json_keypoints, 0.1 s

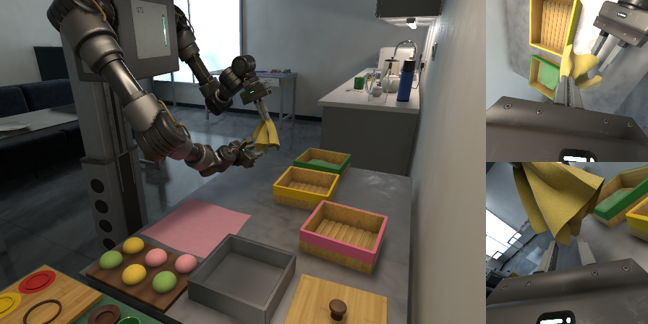R 454 135 127, 36 92 -15, 82 -39 -41, 36. L 487 154 261, 43 -8 -90, -88 17 -44, 2. Base. Camera 711 -993 548, -25 89 -38, 96 26 -1
{"right": {"points": [411.3, 24.1, 145.2, 430.9, 145.6, 138.7, 477.2, 123.8, 115.3]}, "left": {"points": [435.2, 163.7, 368.4, 477.0, 156.0, 255.6, 496.7, 152.3, 265.4]}, "base": [0.0, 0.0, 0.000]}

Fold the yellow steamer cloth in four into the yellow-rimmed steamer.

{"right": {"points": [414.1, 31.8, 144.4, 433.7, 153.3, 137.8, 480.0, 131.6, 114.4]}, "left": {"points": [435.2, 163.6, 368.4, 477.5, 155.8, 255.9, 496.2, 152.2, 265.2]}}
